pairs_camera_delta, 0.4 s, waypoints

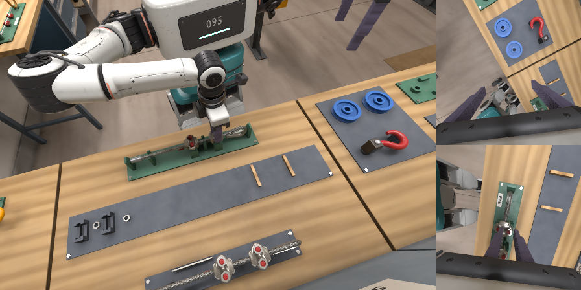R -5 -36 649, 5 48 87, 32 82 -47, 28. L 362 -323 554, 4 48 88, -6 88 -48, 128. Base. Camera 646, -5 -48 -87

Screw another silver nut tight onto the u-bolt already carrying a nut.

R: position x=+0 y=+0 z=+0 rotation rx=-2.5 ry=-24.6 rz=-44.7 | L: position x=+0 y=+0 z=+0 | base forward=+0 left=+0 turn_left=+0.0
